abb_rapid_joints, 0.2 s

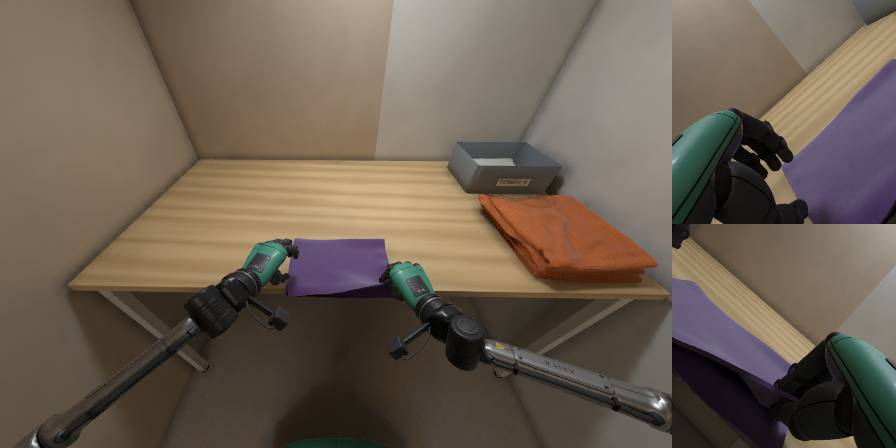R joints 30 63 -65 127 -31 -42 88, 464 -124 30, 53 18 -83, 78 27 56, 0, tips 15 44 124, 22 52 126, 3 49 126, -12 46 122, -27 48 109. L joints 7 44 -30 127 -2 -40 42, 489 116 64, 50 -17 -85, -80 29 -53, 37, tips 15 -21 124, 21 -73 125, 4 -73 125, -13 -71 122, -28 -71 110. Torso joints 246. Base. Head 0 34. Camera 142 0 506, 75 0 -66, 0 -100 0
T_ROB_R: MoveAbsJ [29.8,63.3,-65.3,126.6,-30.7,-41.6,88.2], vmax, fine, tool0;
T_ROB_R: g_MoveTo 0.0;
T_ROB_R: Set_thumb [15.1,43.6,123.7];
T_ROB_R: Set_index [22.5,52.0,126.2];
T_ROB_R: Set_middle [2.9,49.0,125.8];
T_ROB_R: Set_ring [-12.3,46.5,121.8];
T_ROB_R: Set_little [-27.2,48.5,109.2];
T_ROB_L: MoveAbsJ [6.9,44.1,-29.5,127.3,-2.2,-39.6,41.8], vmax, fine, tool0;
T_ROB_L: g_MoveTo 37.1;
T_ROB_L: Set_thumb [15.1,-20.8,124.2];
T_ROB_L: Set_index [21.1,-73.1,125.3];
T_ROB_L: Set_middle [4.1,-72.8,125.4];
T_ROB_L: Set_ring [-12.8,-70.5,121.6];
T_ROB_L: Set_little [-28.2,-71.4,109.6];
Set_torso [246.2];
Set_base [0.0,0.0,0.0];
Set_head [0.1,34.4];

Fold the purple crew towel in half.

T_ROB_R: MoveAbsJ [29.8,63.3,-65.3,126.7,-30.7,-41.6,88.3], vmax, fine, tool0;
T_ROB_R: Set_thumb [21.3,83.7,98.0];
T_ROB_R: Set_index [18.2,24.6,111.7];
T_ROB_R: Set_middle [5.2,35.7,118.1];
T_ROB_R: Set_ring [-12.3,47.3,121.8];
T_ROB_R: Set_little [-27.1,49.2,109.2];
T_ROB_L: MoveAbsJ [6.3,44.3,-29.0,129.1,-1.9,-42.2,42.2], vmax, fine, tool0;
T_ROB_L: g_MoveTo 34.3;
T_ROB_L: Set_thumb [15.1,-22.4,124.5];
T_ROB_L: Set_index [21.5,-72.3,125.1];
T_ROB_L: Set_middle [4.2,-71.9,125.5];
T_ROB_L: Set_ring [-12.9,-70.9,121.6];
T_ROB_L: Set_little [-27.9,-74.2,109.4];
Set_base [-0.1,0.0,0.0];
